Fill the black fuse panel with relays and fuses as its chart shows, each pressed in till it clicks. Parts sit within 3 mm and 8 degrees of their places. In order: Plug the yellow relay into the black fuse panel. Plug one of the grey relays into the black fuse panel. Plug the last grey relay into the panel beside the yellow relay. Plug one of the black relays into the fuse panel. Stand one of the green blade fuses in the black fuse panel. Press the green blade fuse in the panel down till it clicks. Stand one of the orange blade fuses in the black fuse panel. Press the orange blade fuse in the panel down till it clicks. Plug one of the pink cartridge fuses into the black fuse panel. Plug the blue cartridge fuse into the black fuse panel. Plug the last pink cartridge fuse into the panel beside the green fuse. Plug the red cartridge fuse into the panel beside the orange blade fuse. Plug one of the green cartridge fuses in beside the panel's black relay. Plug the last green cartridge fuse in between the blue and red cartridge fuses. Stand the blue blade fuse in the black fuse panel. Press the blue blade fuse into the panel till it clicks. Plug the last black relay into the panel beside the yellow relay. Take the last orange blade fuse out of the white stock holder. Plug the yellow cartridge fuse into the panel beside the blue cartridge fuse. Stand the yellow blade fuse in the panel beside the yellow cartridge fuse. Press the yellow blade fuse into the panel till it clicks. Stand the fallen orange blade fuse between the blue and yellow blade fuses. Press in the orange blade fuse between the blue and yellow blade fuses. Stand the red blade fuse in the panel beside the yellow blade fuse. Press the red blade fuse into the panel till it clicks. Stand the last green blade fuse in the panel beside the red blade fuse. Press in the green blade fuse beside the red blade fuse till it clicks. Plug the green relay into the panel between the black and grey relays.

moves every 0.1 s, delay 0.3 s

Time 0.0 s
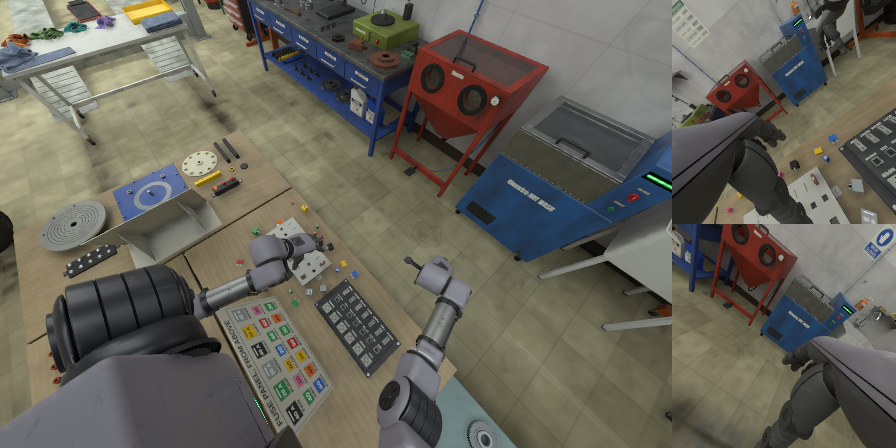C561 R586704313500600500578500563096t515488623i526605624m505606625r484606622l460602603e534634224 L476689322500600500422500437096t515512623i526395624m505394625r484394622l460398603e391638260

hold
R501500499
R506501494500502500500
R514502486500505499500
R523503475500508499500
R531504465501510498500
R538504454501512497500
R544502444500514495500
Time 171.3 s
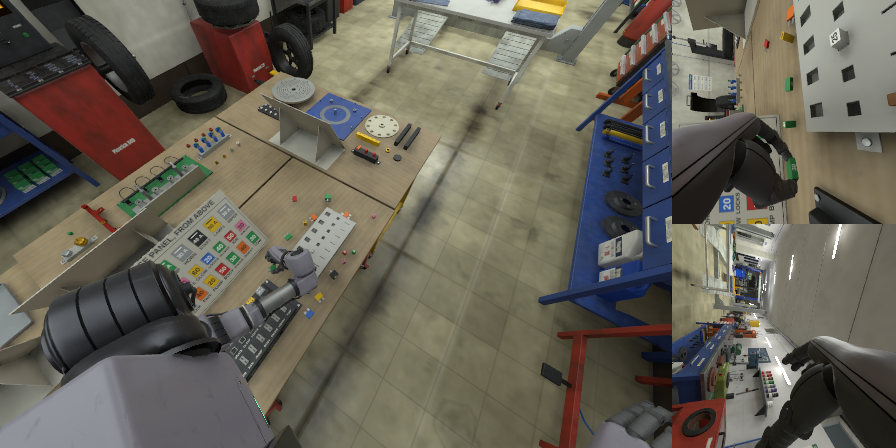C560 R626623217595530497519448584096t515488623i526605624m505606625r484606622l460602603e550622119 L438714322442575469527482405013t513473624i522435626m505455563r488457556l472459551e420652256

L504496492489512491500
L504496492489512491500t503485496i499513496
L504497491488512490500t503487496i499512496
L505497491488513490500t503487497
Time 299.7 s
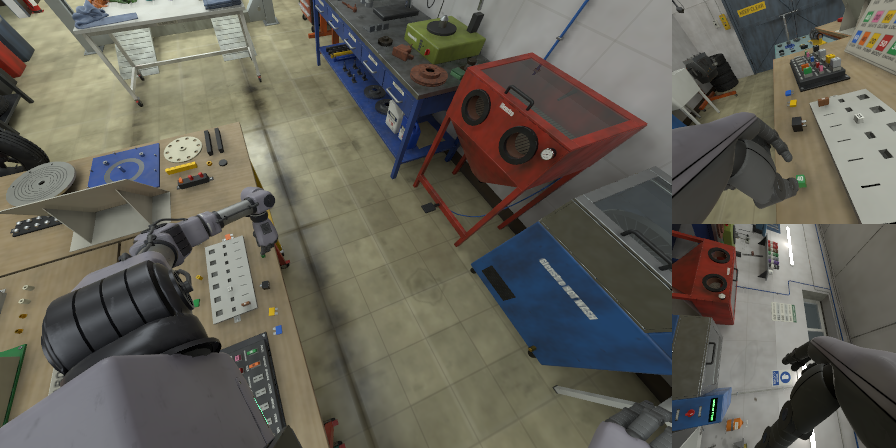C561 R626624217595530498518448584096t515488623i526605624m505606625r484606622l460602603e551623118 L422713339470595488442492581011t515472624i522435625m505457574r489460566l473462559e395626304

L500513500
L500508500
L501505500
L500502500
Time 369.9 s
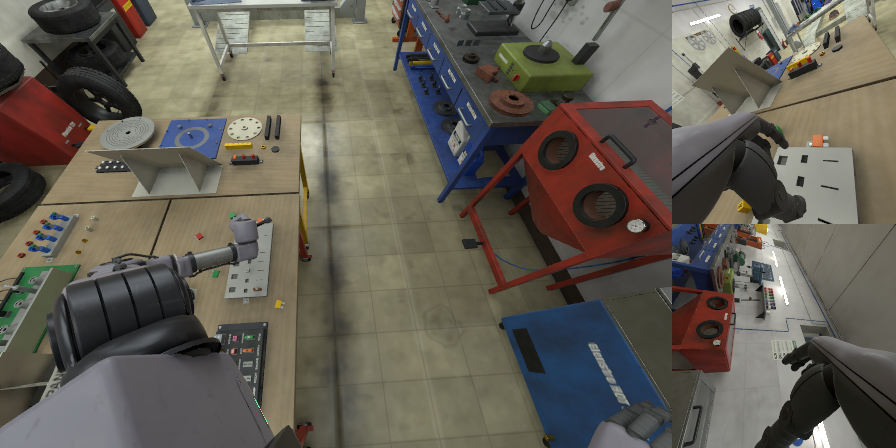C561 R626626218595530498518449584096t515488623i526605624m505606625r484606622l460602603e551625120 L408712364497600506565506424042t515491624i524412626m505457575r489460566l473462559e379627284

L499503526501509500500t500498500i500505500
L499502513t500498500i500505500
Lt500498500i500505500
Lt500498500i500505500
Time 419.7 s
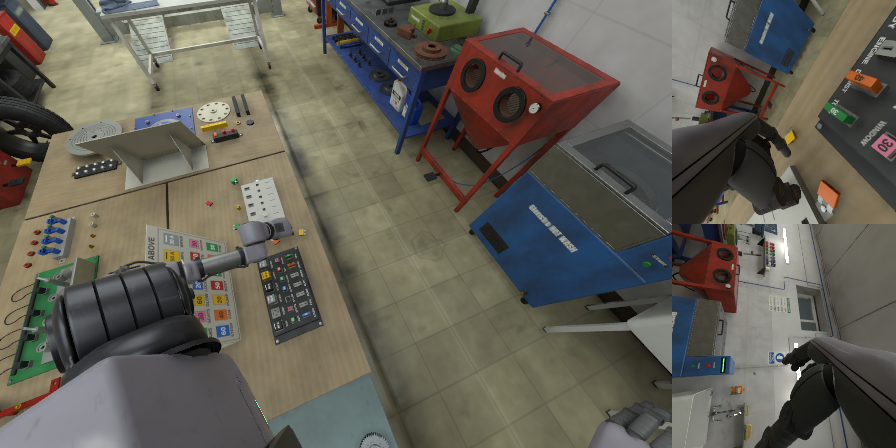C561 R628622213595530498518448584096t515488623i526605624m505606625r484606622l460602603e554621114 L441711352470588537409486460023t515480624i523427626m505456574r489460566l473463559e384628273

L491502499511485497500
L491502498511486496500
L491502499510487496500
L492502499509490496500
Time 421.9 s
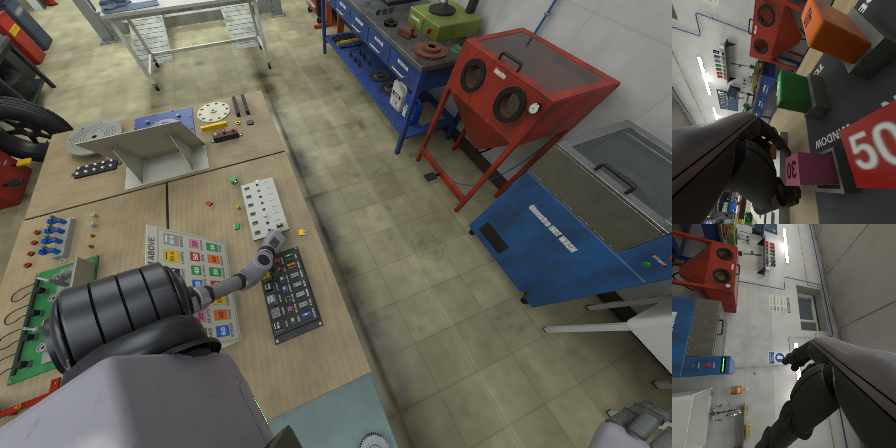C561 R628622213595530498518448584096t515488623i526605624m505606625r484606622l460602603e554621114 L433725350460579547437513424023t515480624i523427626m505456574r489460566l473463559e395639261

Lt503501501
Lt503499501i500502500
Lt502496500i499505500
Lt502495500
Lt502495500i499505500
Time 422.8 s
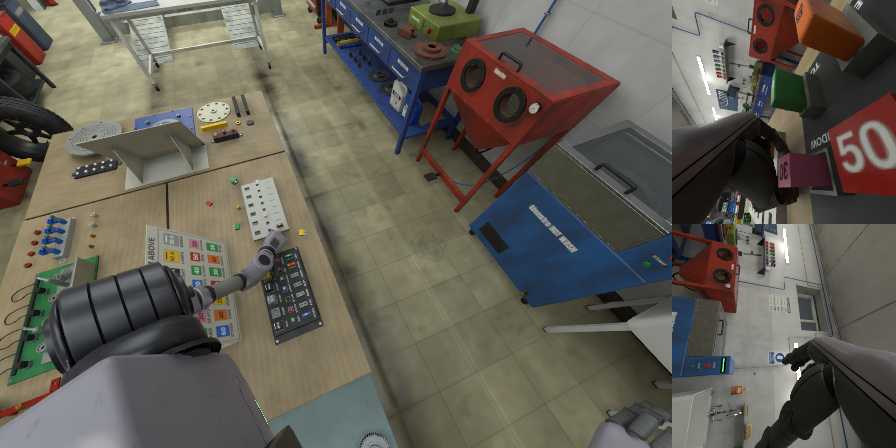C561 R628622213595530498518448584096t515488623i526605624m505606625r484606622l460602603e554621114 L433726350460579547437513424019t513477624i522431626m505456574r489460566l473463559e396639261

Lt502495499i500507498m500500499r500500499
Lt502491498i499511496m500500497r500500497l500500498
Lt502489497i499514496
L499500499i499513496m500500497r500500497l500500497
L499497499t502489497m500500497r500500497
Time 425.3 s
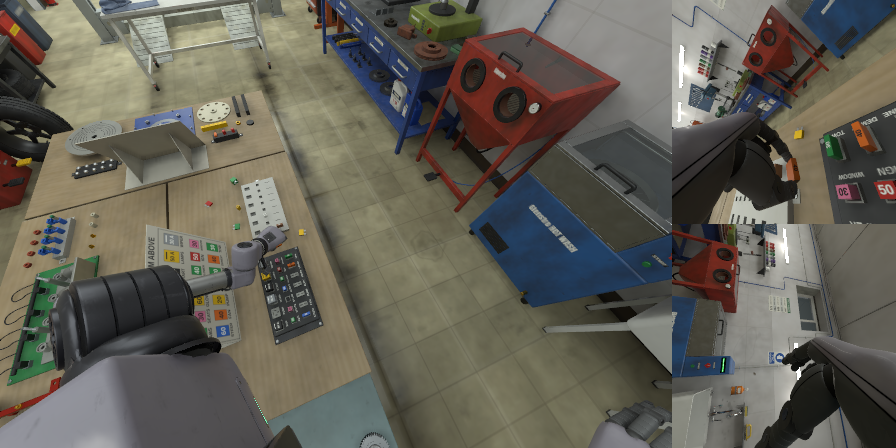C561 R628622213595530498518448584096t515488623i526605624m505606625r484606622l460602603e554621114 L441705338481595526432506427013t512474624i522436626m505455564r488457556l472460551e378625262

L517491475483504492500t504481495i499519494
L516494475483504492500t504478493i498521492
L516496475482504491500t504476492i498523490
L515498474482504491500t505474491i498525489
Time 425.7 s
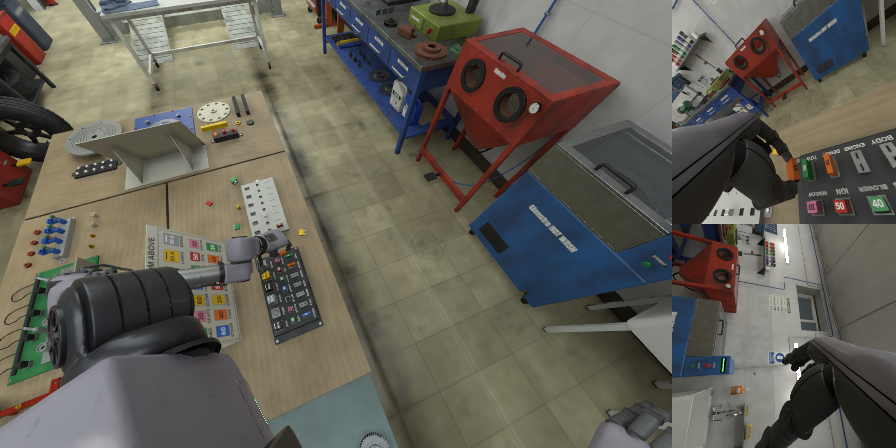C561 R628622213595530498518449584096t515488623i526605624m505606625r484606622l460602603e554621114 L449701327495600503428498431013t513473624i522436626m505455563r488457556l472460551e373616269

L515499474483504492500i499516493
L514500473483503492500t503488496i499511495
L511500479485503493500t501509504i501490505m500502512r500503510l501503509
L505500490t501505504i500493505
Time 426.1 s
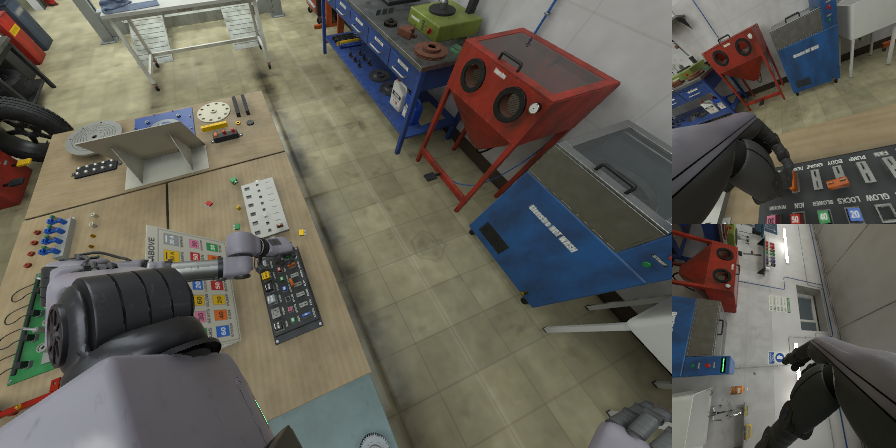C561 R628622213595530498518448584096t515488623i526605624m505606625r484606622l460602603e554621114 L456699315507597478423491437000t514459620i521451620m505455563r488457556l472460551e371612274

Lt501502503i500495504
Lt501497501i500503501m500499502
L500500500t500495500i499506499
Lt500495500
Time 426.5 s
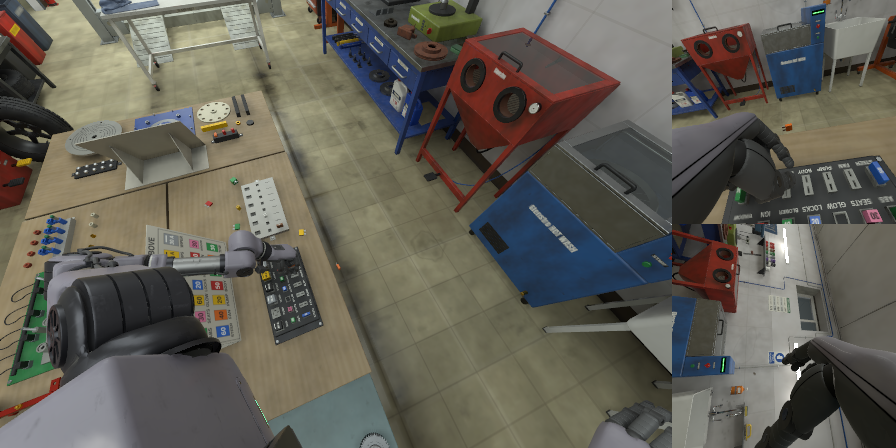C561 R628622213595530498518448584096t515488623i526605624m505606625r484606622l460602603e554621114 L460699307513592463420488442000t514464624i521444626m505457574r489460565l473463559e372611277

Lt500495499i499506498l500500499
Lt502486495i499515494m500500497r500500498l500500498
Lt502489496i499512496r500500497l500500497
Lt501497499i500504499m500500497r500500497
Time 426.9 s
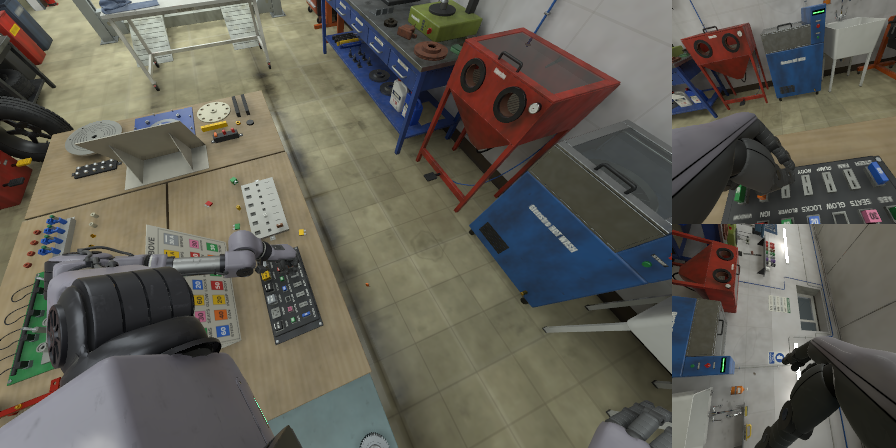C561 R628622213595530498518448584096t515488623i526605624m505606625r484606622l460602603e554621114 L460699307513592463420488441000t515460625i521449626m505456574r489460566l473463560e372611277

Lt502497499i500504498m500500497r500500497l500500497
Lt501497499i500503499m500500497
Lt501495499i500504499r500499498l500499499
Ll500499499
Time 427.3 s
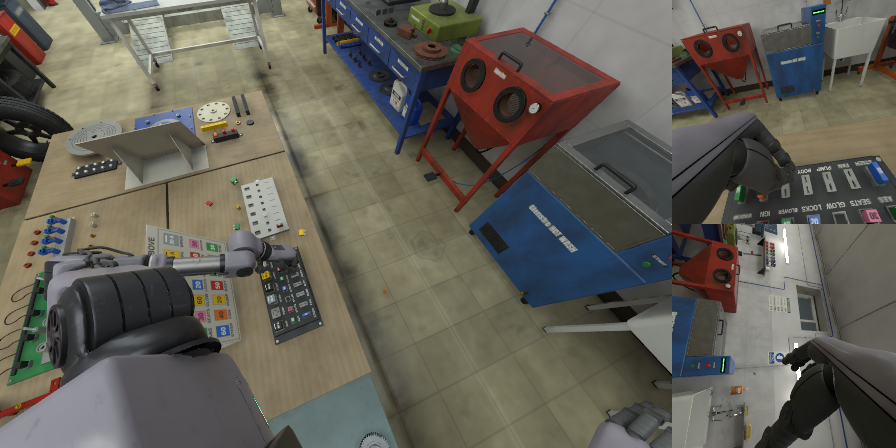C561 R628622213595530498518449584096t515488623i526605624m505606625r484606622l460602603e554621114 L460699307513592463420488441000t514459624i521450625m505456571r489460563l473463557e372611277

Lt501496499
Lt501497499i500501500m500500501r500500501l500500501
Li500499500m500500503r500500503l500500502
Li500501500l500500503
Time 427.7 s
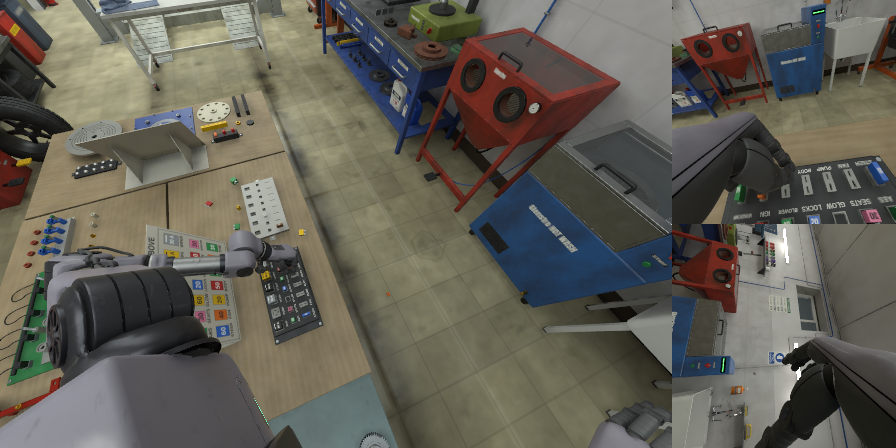C561 R628622213595530498518449584096t515488623i526605624m505606625r484606622l460602603e554621114 L460699307513592463420488441000t513460625i521451625m505456568r489459560l473462555e372611277

Lt501495498i499504498m500500501r500500501l500500501
Lm500500499r500500499l500500499 B500501500
Lm500500498r500500498 B500508500
Lm500500498 B501520500
Ll500500499 B502532501
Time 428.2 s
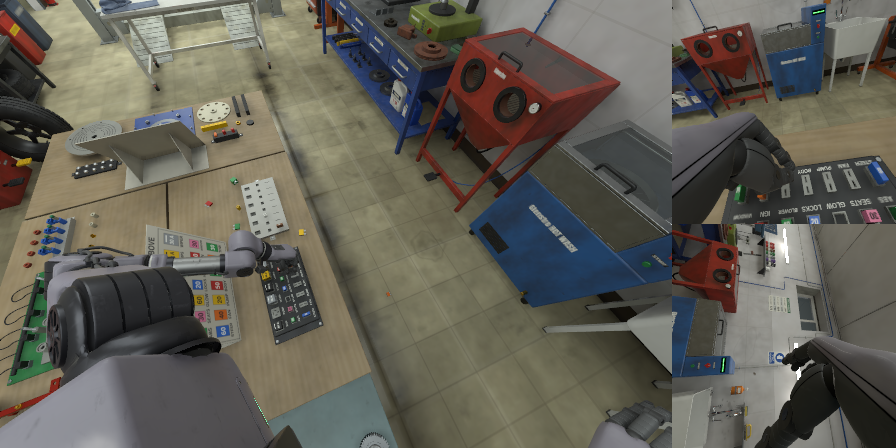C561 R628622213595530498518448584096t515488623i526605624m505606625r484606622l460602603e554621114 L460699307513592463420488441000t514459624i521449626m505456571r489459563l473462557e372611277

Li500504499m500500499 B503543501
B504553501
B504560501
Lr500500499 B504566501
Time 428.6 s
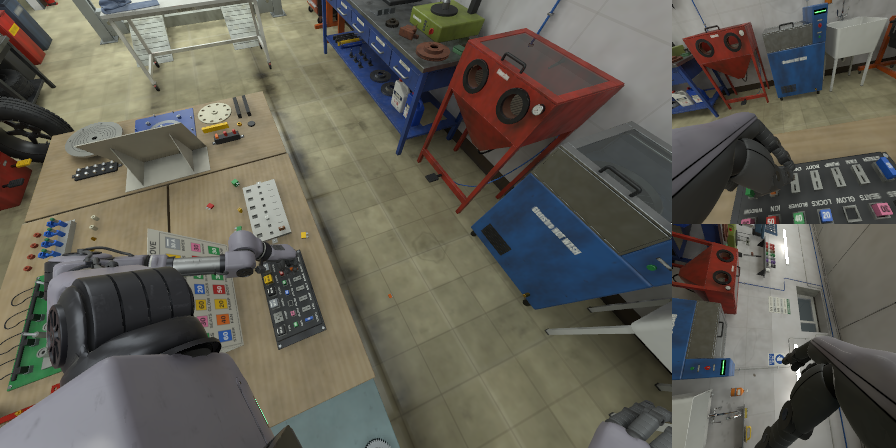C561 R624623216595530497519449584096t515488623i526605624m505606625r484606622l460602603e548621118 L457699312512592463419488443000t513458624i521450625m505456569r489459561l473462556e368612284

Lt501497499 B504567501
B504566501
Li500503499 B504563501
B503558501
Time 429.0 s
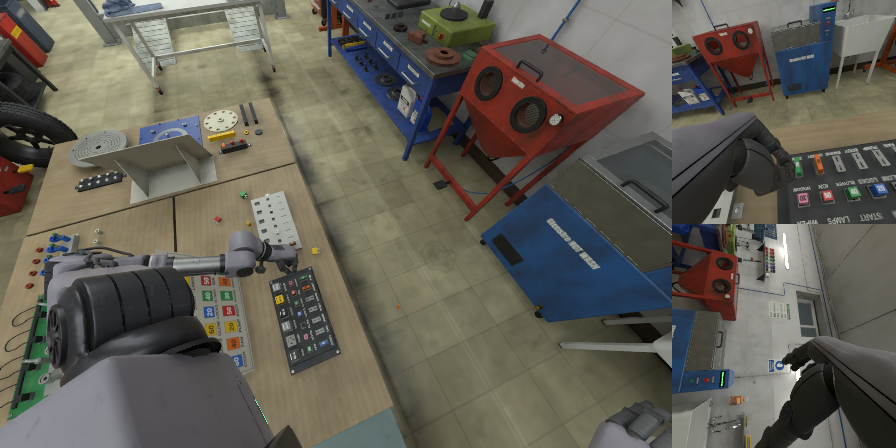C560 R627623222595530498518448584096t515488623i526605624m505606625r484606622l460602603e552622123 L460700317513592463420488442000t513458624i521450626m505456568r489459561l473462555e371612287

B503551501
B502542501
B502530500
B501519500
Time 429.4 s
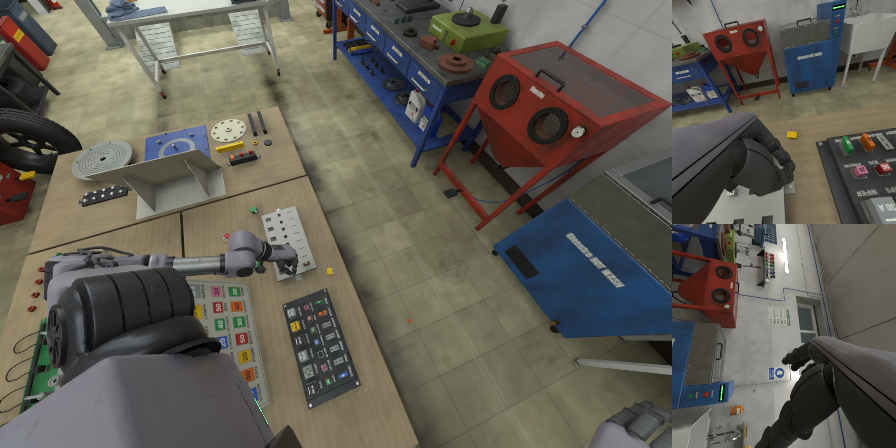C560 R625623218595530497519448584096t515488623i526605624m505606625r484606622l460602603e550621119 L458699314513592463419488442000t513459624i521450626m505456568r489459560l473462555e370612285

hold
hold
hold
hold
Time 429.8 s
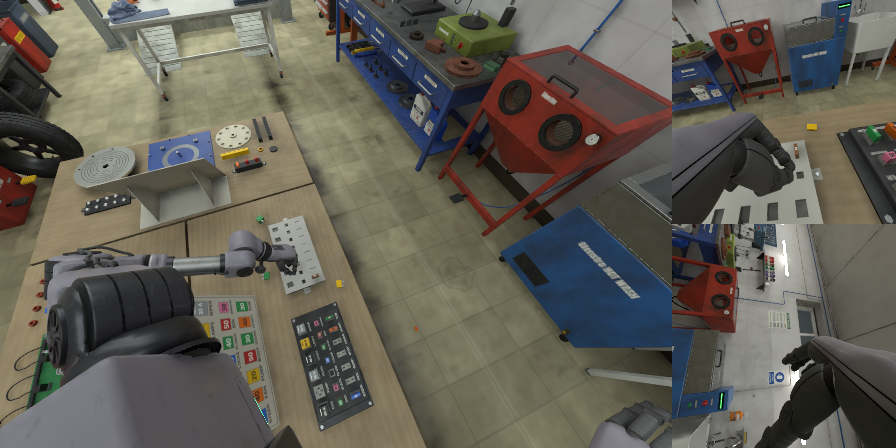C561 R625622216595530498518448584096t515488623i526605624m505606625r484606622l460602603e551621117 L458698312513592463420488442000t513459624i521450626m505456568r489459560l473462555e370611282

hold
hold
L496503505500504501500
L492507512500508502500t501499499i500500499m500500501r500500501
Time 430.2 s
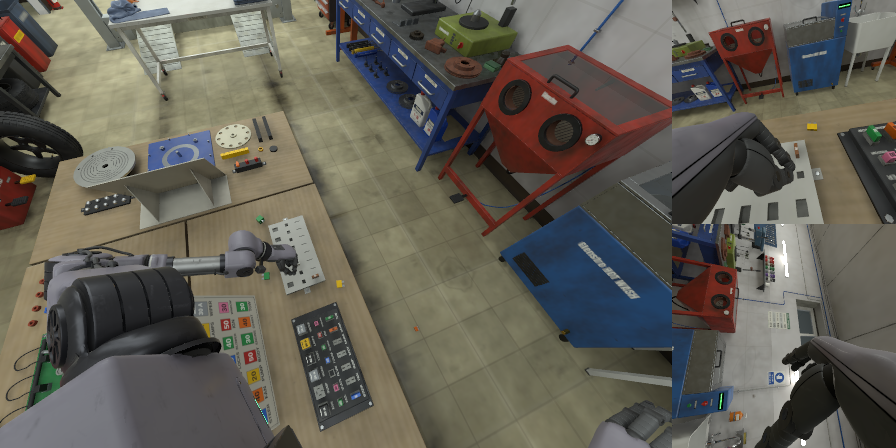C561 R626622216595530498518448584096t515488623i526605624m505606625r484606622l460602603e551621117 L458699311513592463420488442000t513459624i521450626m505456568r489459560l473462555e370611281

L487510519501512502500t501507500i501493501m500500503r500500503l500500502
L483512522501515503500t501513500i502486501m500500505r500501505l500501504
L479512525501516503500t500513501i501486501m500500505r500501505
L477511527501517502500i501491500
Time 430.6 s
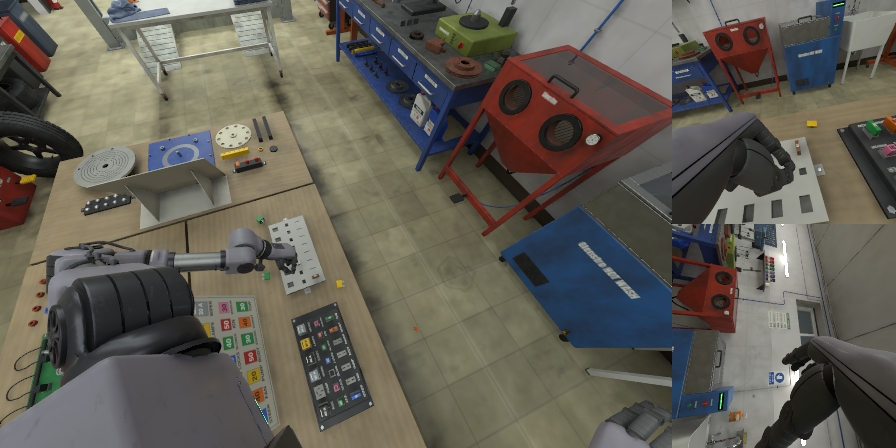C561 R626622216595530498518449584096t515488623i526605624m505606625r484606622l460602603e551621117 L457700313510592462417487446000t513459624i521450625m505456568r489459560l473462555e371610285

L474510528501518501500t500503500r500500501l500500501
L474509528502518500500
L472507527502517499500t501500500i500501500
L470506526501517498500
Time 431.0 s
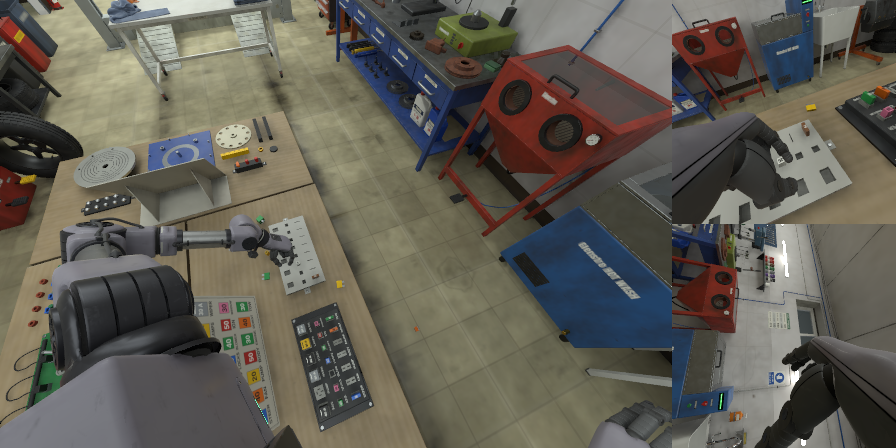C561 R626622216595530498518448584096t515488623i526605624m505606625r484606622l460602603e551621117 L448705323498593463407484466011t514472624i522435626m505456574r489460566l473463559e374606297

L470504525501516497500t501499500i500501499
L471503524501516496500
L476501519502513497500
L483501512501509497500
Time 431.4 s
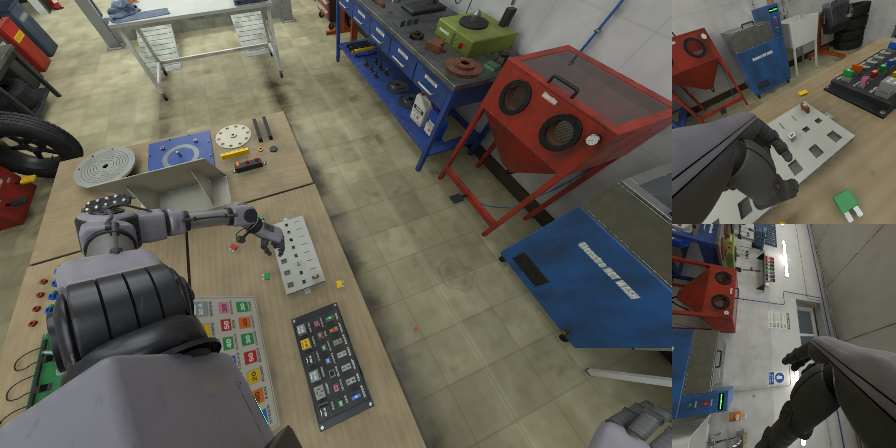C561 R626622216595530498518448584096t515488623i526605624m505606625r484606622l460602603e551621117 L436708334490594466401486490012t515473624i522435626m505456574r489460566l473463559e379606304

L491501506
hold
hold
hold
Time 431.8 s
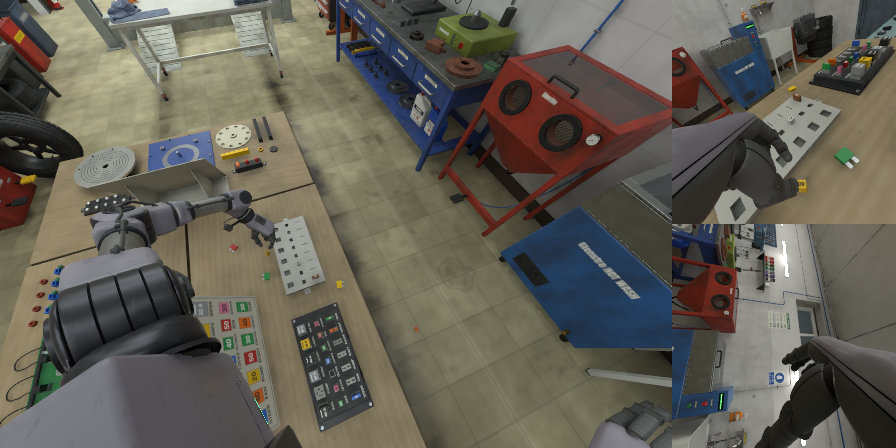C561 R626622216595530498518448584096t515488623i526605624m505606625r484606622l460602603e551621117 L426709342490595470401492508011t515472624i522435625m505456574r489460566l473463559e383608307

hold
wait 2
L499509496501502500500
L498519494501503500500
L498524494
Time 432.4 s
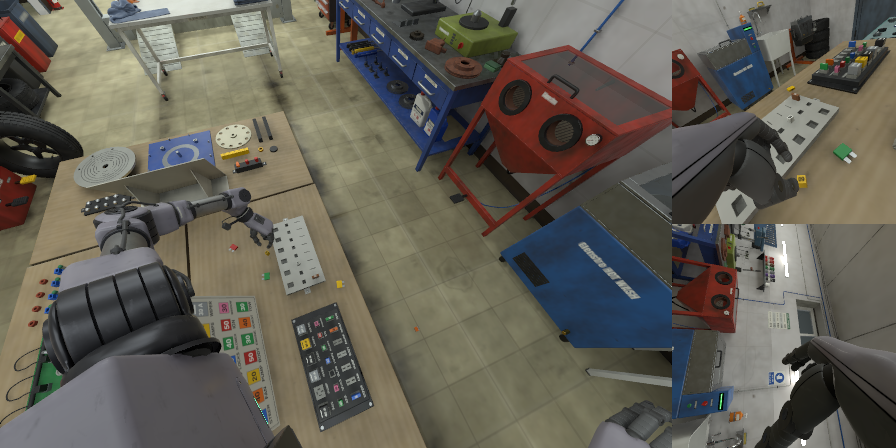C561 R626622216595530498518448584096t515488623i526605624m505606625r484606622l460602603e551621117 L425709343490595470401492509011t515472624i522435625m505456574r489460566l473463559e384609307

L500522498
L500518500
L500513500
L500509500
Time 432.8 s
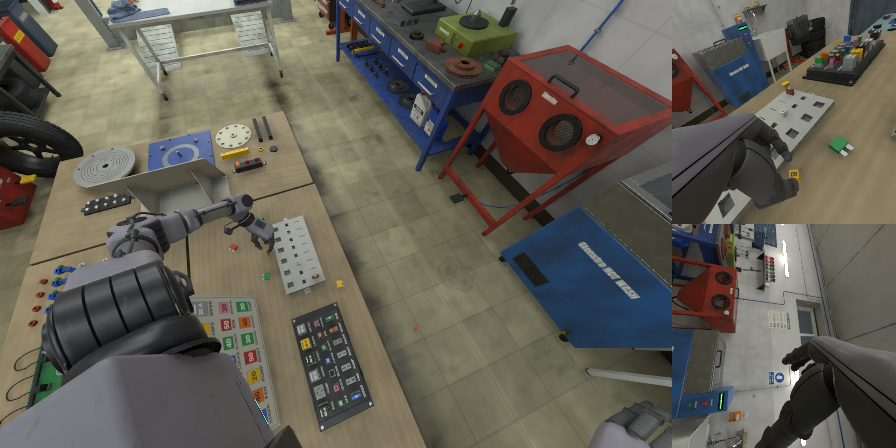C561 R626622216595530498518449584096t515488623i526605624m505606625r484606622l460602603e551621117 L424717341489595471401492511011t515472624i522435625m505456574r489460566l473463559e386616304

L500505500
hold
hold
hold
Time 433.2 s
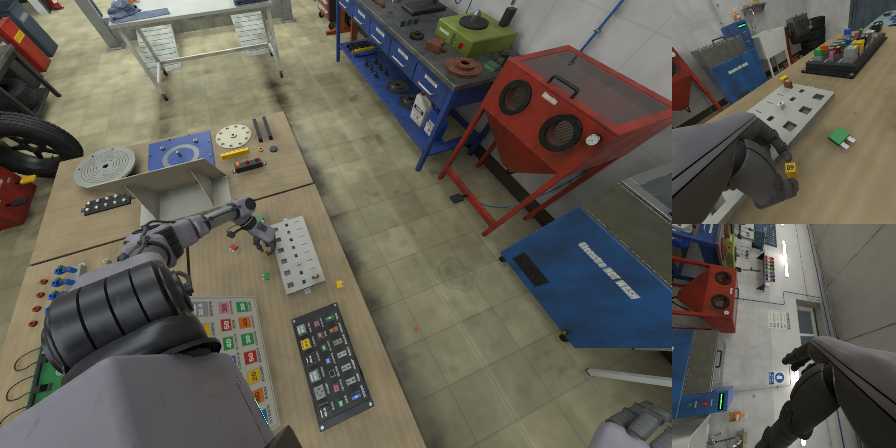C561 R626622216595530498518448584096t515488623i526605624m505606625r484606622l460602603e551621117 L424722341489595471401492511011t515472624i522435625m505456574r489460566l473463559e391622302

Lt500496500i500504500
hold
Li500504500
Lt500497500i500504500
Lt500497500i500504500
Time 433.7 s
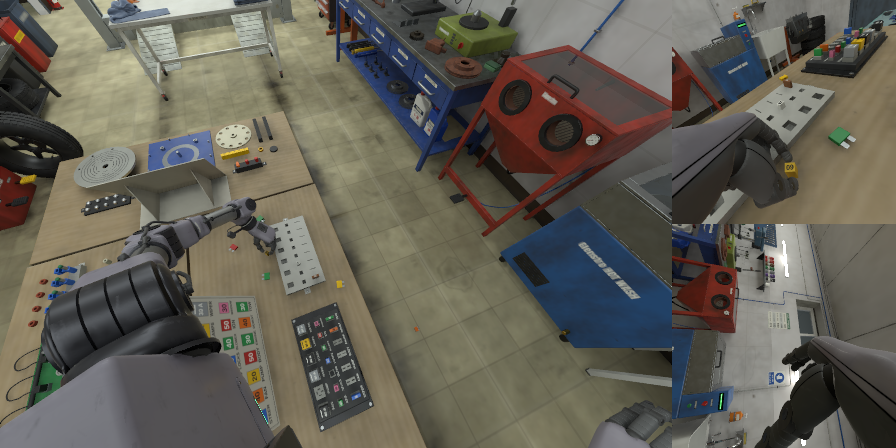C561 R626622216595530498518448584096t515488623i526605624m505606625r484606622l460602603e551621117 L424722341489595471401492511008t515470624i522437625m505456574r489460566l473463559e392622302

Lt500497500i500504500
Lt500496500
Lt500498499i500503499
Lt501494498i500507497m500500498r500500498l500499498
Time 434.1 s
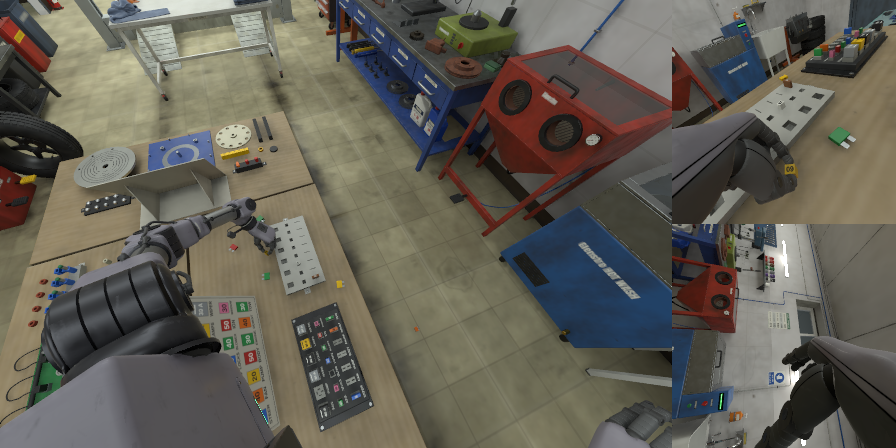C561 R626622216595530498518449584096t515488623i526605624m505606625r484606622l460602603e551621117 L424722341489595471401492511003t515467624i521442626m505456574r489460566l473463559e392622302

Lt501490496i499511495m500500497r500500497l500500497
Lt501490497i499510496m500500497r500500497
Lm500500497r500500497l500500498
L500499500t502490497m500500497r500500497l500500498
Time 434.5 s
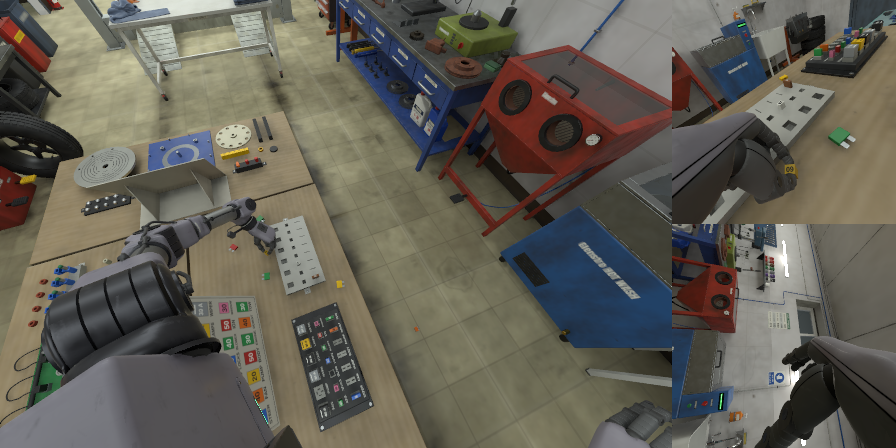C561 R626622216595530498518449584096t515488623i526605624m505606625r484606622l460602603e551621117 L424722341489595471401492511001t515466624i521443625m505456573r489460565l473462558e391622302

L500496501m500500497r500500497l500500498
L500488501
L500480501m500500497r500499497l500499498
L499475500
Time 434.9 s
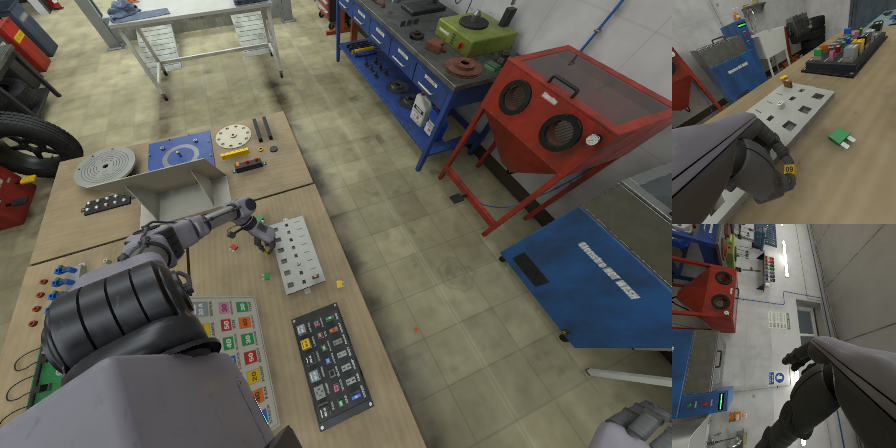C561 R626622216595530498518448584096t515488623i526605624m505606625r484606622l460602603e551621117 L424722341489595471401492511000t514465624i521444625m505456569r489460561l473462555e391622302

L500474499t503490497m500500497r500499498l500499498
L500482499
Lm500499497r500499499l500499498
hold
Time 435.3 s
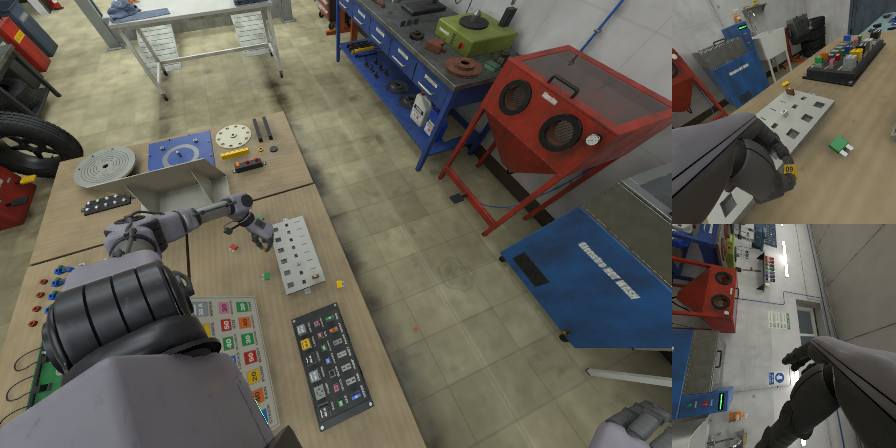C561 R626622216595530498518448584096t515488623i526605624m505606625r484606622l460602603e551621117 L424713341488595471401491511000t514465624i521444625m505456566r488459558l473462553e386615304

hold
Lr500499499l500499500
hold
B500497501
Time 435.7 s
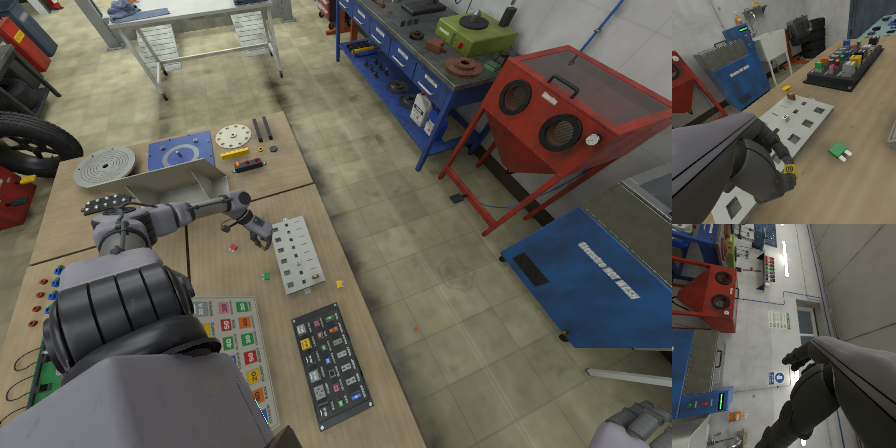C561 R626622216595530498518449584096t515488623i526605624m505606625r484606622l460602603e551621117 L424710341489595471401492511001t515465624i521443625m505455563r488458557l472460551e383609306

B499490504
B498480509
B497470514
B497461518
B496452522
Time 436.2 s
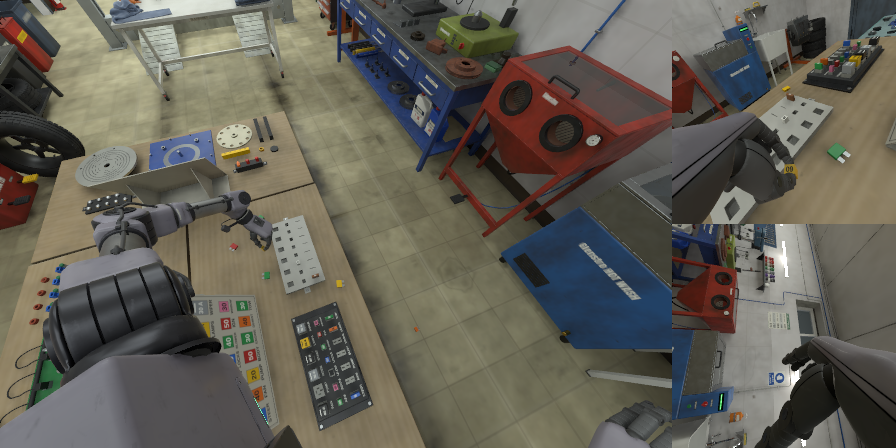C561 R626622216595530498518448584096t515488623i526605624m505606625r484606622l460602603e551621117 L424710340489595471401492511001t515465624i521443625m505455563r488457556l472460551e383609306

B496444526
B496438528
L501500500 B495434530
B495432531
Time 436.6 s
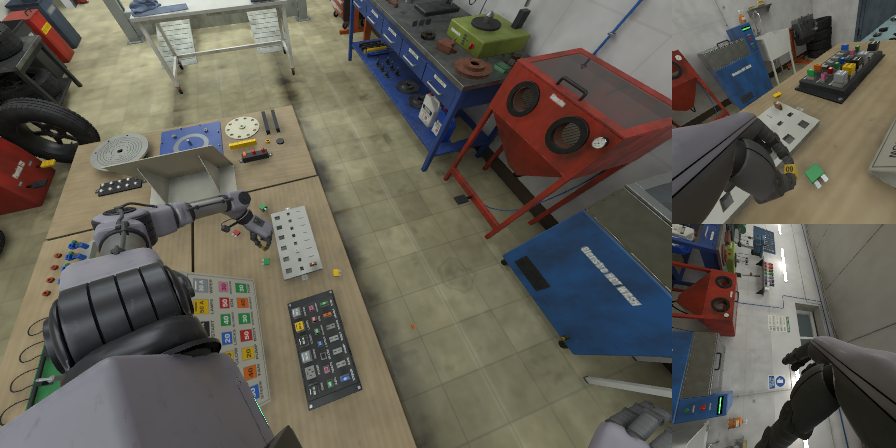C561 R627624214595530498518448584096t515488623i526605624m505606625r484606622l460602603e550623117 L425713339489595471401492511001t515465624i521443625m505455563r488457556l472460551e383611307

B495431532
B496429533
B496432532
B495437529
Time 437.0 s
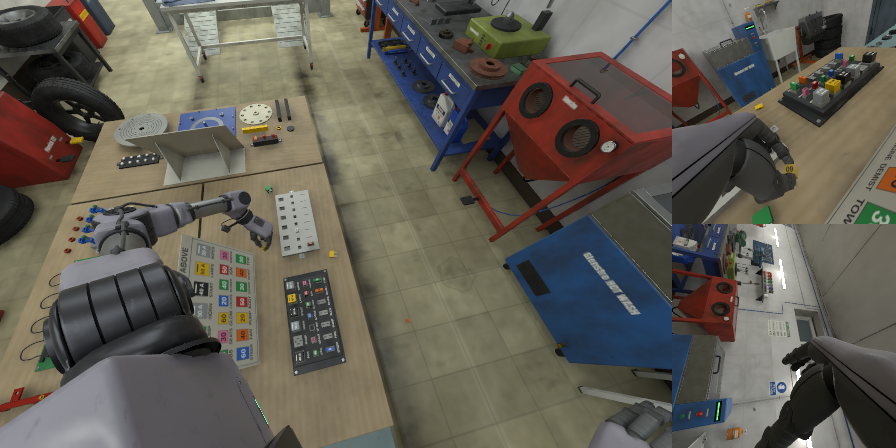C561 R629622215595530499517448584096t515488623i526605624m505606625r484606622l460602603e553621117 L425710337489595471401492510001t515465624i521443625m505455563r488457556l472460551e383609305

B495442526
B496448524
B497457521
B498466516
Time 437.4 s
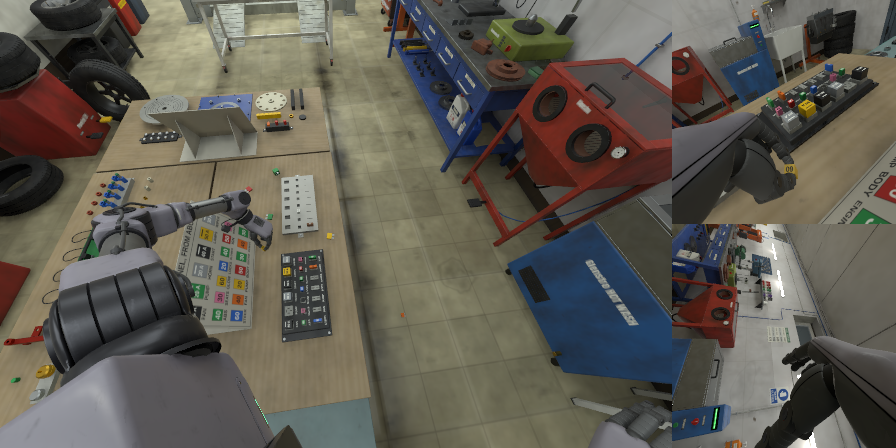C561 R627624214595530497519449584096t515488623i526605624m505606625r484606622l460602603e551623116 L426713340489595471401492512001t515465624i521443625m505455563r488457556l472460551e384611305

B498474512
B498484507
hold
hold
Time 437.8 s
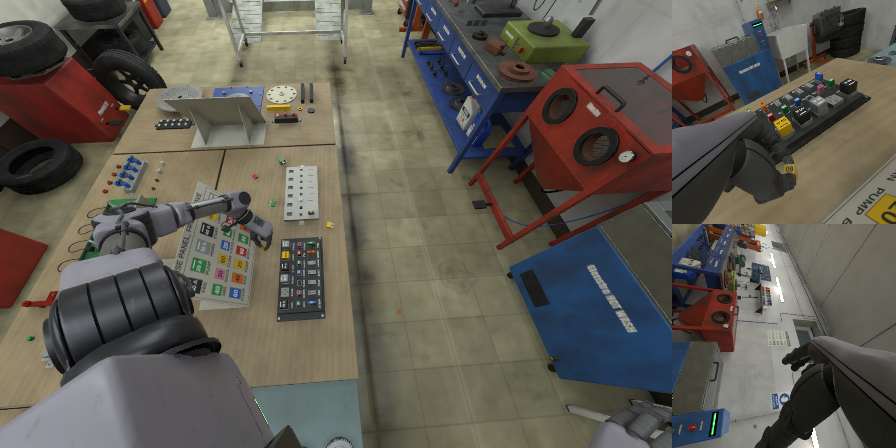C561 R628624209595530497519449584096t515488623i526605624m505606625r484606622l460602603e551623112 L427713336489595471401492512001t515465624i521443625m505455563r488457556l472460551e385611303

hold
hold
hold
hold
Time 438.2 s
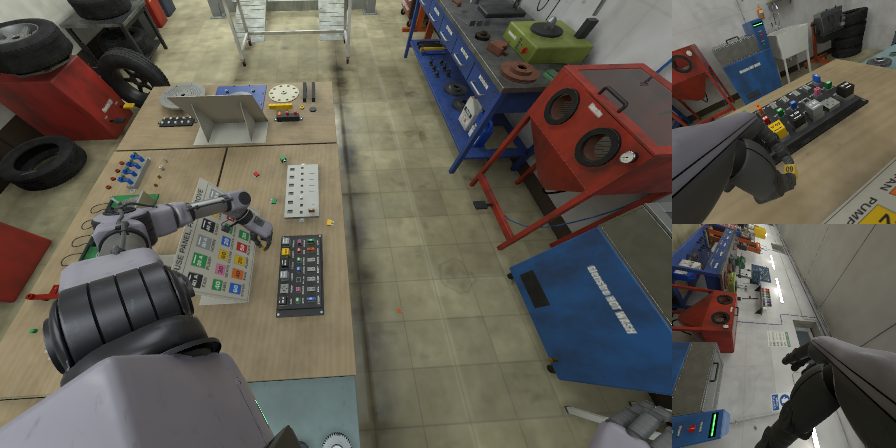C561 R627625215595530498518448584096t515488623i526605624m505606625r484606622l460602603e553624116 L425713340489595471401492511001t515465624i521443625m505455563r488457556l472460551e384612305

L509494495499498503500
L519488488498495506500t503486496i499514495
L528482481498492508500t503485495i499515494
L533479476498489508500t503485495
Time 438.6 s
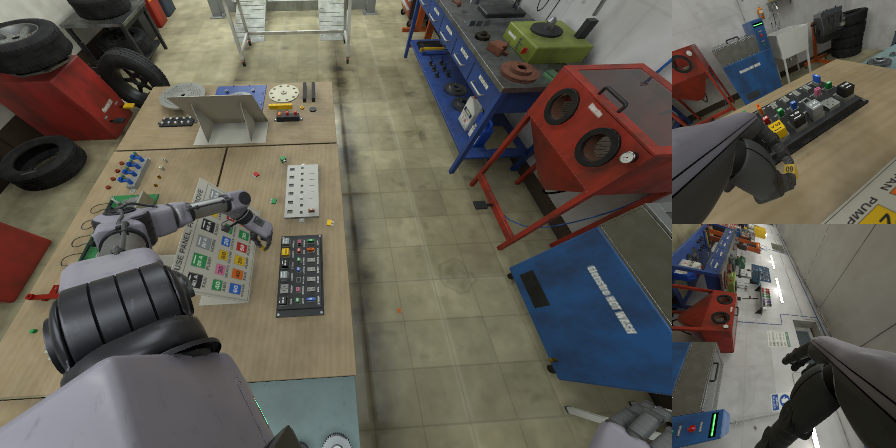C561 R628625215595530498518448584096t515488623i526605624m505606625r484606622l460602603e553624116 L426713340489595471401492511001t515465624i521443625m505455563r488457556l472460551e384612305

L538479471498487507500i499516493
L539483469499485504500
L538491467501484500500
L535498468503483497500
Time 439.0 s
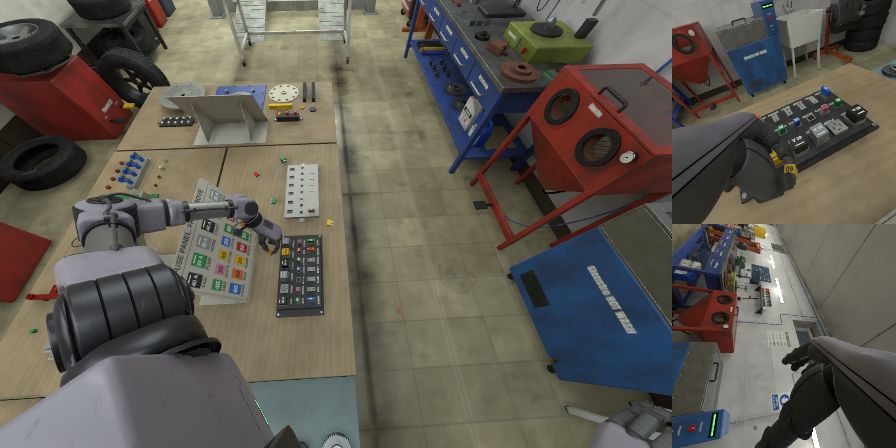C561 R628625215595530498518448584096t515488623i526605624m505606625r484606622l460602603e553624116 L438705331482592466402480499000t514464624i521444625m505455563r488457556l472460551e380604306

L533505468504482495500
L528510472505483495500
L522515478505486496500
L516519483504489497500
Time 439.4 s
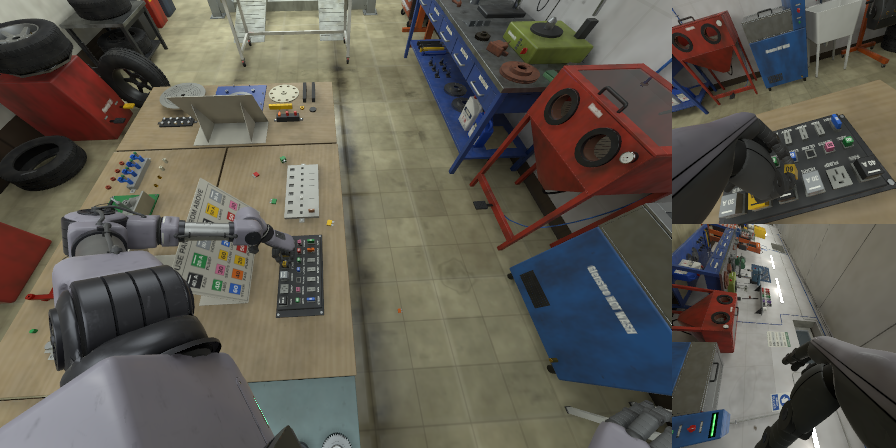C561 R628625215595530498518448584096t515488623i526605624m505606625r484606622l460602603e553624116 L454702318490593465405481476000t514464624i521444625m505455563r488457556l472460551e377605300

L508520491
L502517497501498499500
L500513501
L500510500
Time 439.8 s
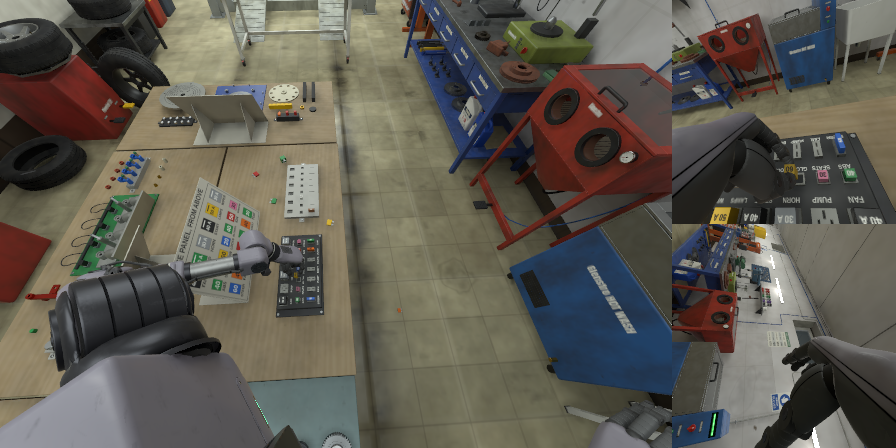C561 R628625215595530498518449584096t515488623i526605624m505606625r484606622l460602603e553624116 L462709310501595469410487458000t514464624i521444625m505455563r488457556l472460551e378624275

L500506499
hold
hold
hold
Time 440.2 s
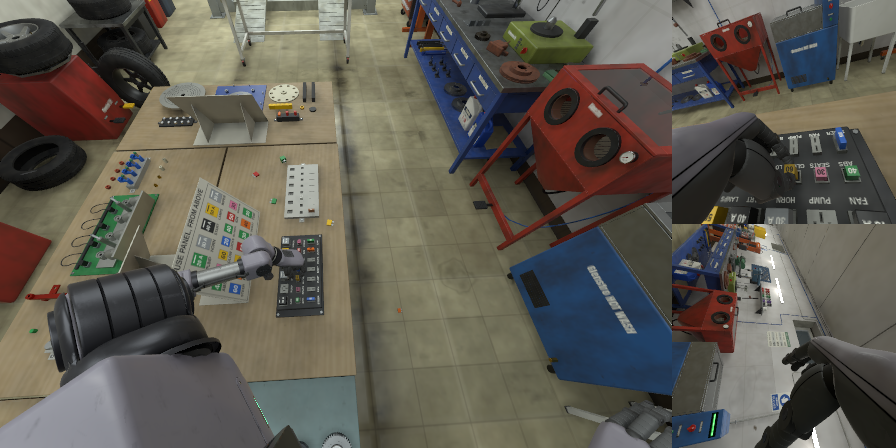C561 R628625215595530498518449584096t515488623i526605624m505606625r484606622l460602603e553624116 L463714309502595470411488457000t514464624i521444625m505455563r488457556l472460551e382630270

Lt505484495
hold
hold
L500501501500501500500
L500502501499501501500
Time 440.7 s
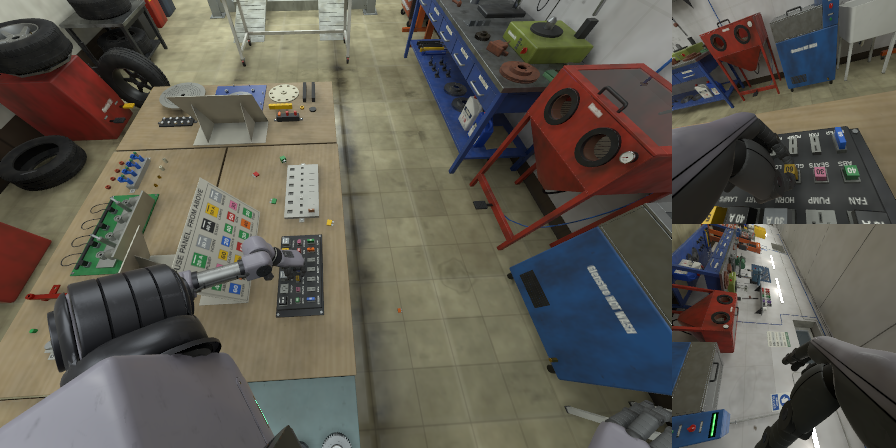C561 R628625215595530498518448584096t515488623i526605624m505606625r484606622l460602603e553624116 L463714309502595470411488457000t515464624i521444625m505455563r488457556l472460551e382630269

L500502501
L500503500499500500500
L499504500
L499504500
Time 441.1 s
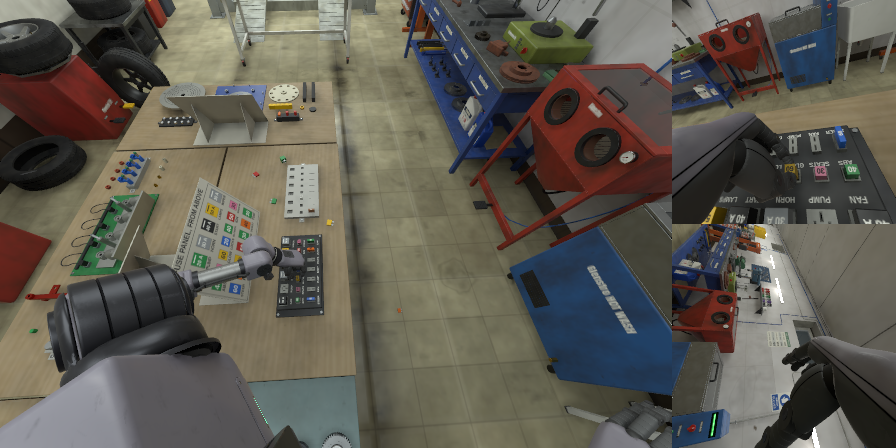C561 R628625215595530498518449584096t515488623i526605624m505606625r484606622l460602603e553624116 L463714310501595469410487458000t515464624i521444625m505455563r488457556l472460551e382631270

L500503499
L499503499
hold
hold
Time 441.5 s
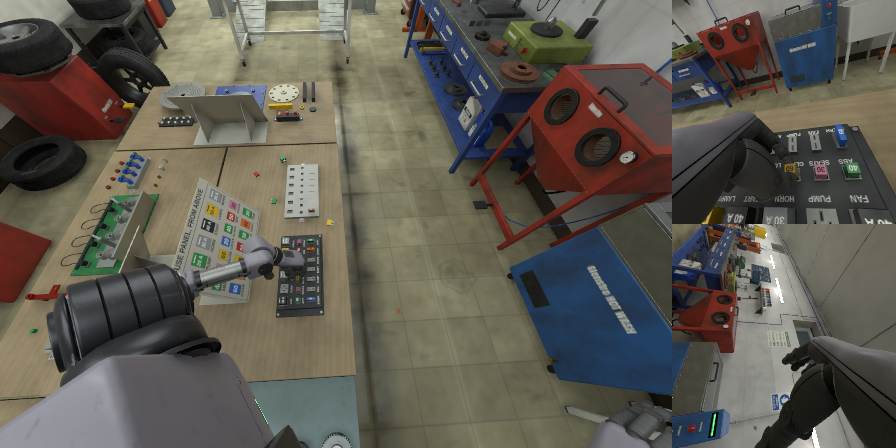C561 R628625215595530498518448584096t515488623i526605624m505606625r484606622l460602603e553624116 L463716310501595469410487458000t515464624i521444625m505455563r488457556l472460551e383631270

Lt503485494
hold
Lt503481493i498519492
L499503499500499500500t504472488i498527486
L499504498t505471487i498528484
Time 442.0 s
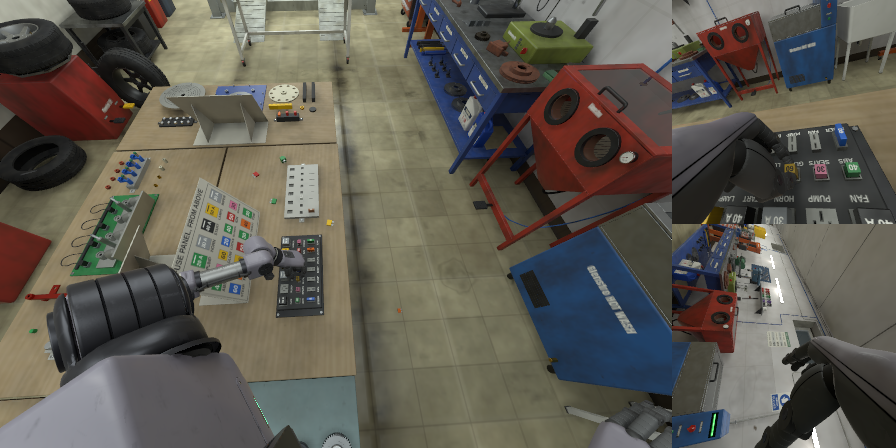C561 R628625215595530498518448584096t515488623i526605624m505606625r484606622l460602603e553624116 L463716310501595469410487458000t515464624i521444625m505455563r488457556l472460551e383632269

L498505498500499501500i498529484
L498506498500499501500t507471487
L498506498
L498506497
